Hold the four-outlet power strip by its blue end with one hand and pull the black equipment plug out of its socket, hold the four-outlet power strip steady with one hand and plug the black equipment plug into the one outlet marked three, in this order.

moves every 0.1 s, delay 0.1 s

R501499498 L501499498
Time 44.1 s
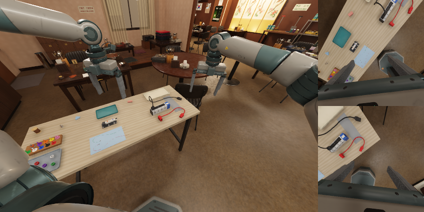C543 R562596382500600500596500472128e605538309 L436584360500600500596500472128e372496306

R501501498 L501500499
R501505498e497507502 L501505499e502506503
R501512499e497514502 L500511499e502513503
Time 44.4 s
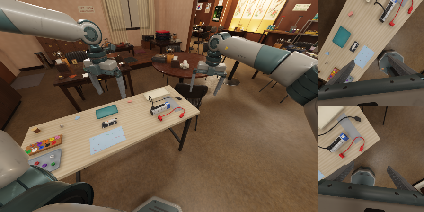C543 R562596382500600500596500472128e605538309 L436584359500600500596500472128e372496306

R501519499e497521502 L500519498e502520503
R500525499e498526502 L501525498e502524503
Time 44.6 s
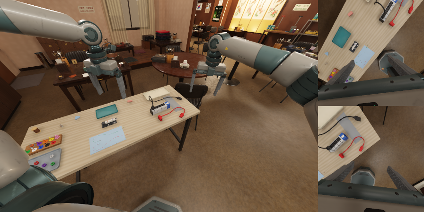C543 R562596382500600500596500472128e605539309 L436584360500600500596500472128e372496307

R500529498e498529501 L501529498e502526504
R501528498e498528501 L501527499e502526504
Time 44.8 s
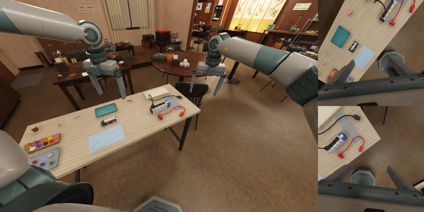C543 R562596382500600500596500472128e605539309 L436585360500600500596500472128e372497307

R501525498e498527501 L500525499e502525503
R501523499e498526501 L501523499e502525503
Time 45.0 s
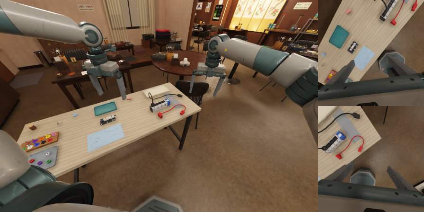C543 R562597382500600500596500472128e605541309 L436585359500600500596500472128e372498307

R500522499e497525501 L500522498e502524502
R500523499e497525501 L501523498e502524502
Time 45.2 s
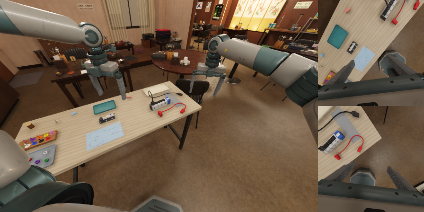C543 R562597382500600500596500472128e605541309 L436586360500600500596500472128e372498307

R500524498e498526501 L501524498e502525502
R501525498e498527501 L501524498e502526503
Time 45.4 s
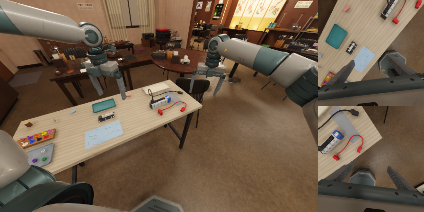C543 R562597382500600500596500472128e605540309 L436585360500600500596500472128e372498307

R501524499e498527501 L501524499e502526503
R501523499e498527502 L500523499e502525503
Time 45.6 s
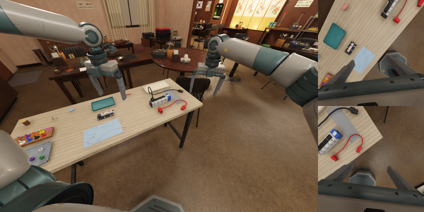C543 R562597382500600500596500472128e605539309 L436586360500600500596500472128e372497307

R500523499e498526502 L500523499e502524503
R500522498e498524501 L500522499e502523502
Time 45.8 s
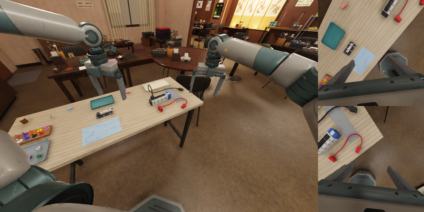C543 R562597382500600500596500472128e605540309 L436586360500600500596500472128e372497307

R500522498e498524501 L501521498e502524502
R501522498e498525501 L501522498e502524502
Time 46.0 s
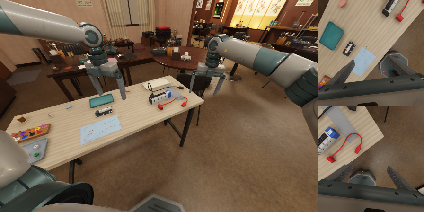C543 R562598382500600500596500472128e605540309 L436586360500600500596500472128e372497307

R501522499e498525501 L501522499e502524502
R501519499e497523501 L501519499e502523501
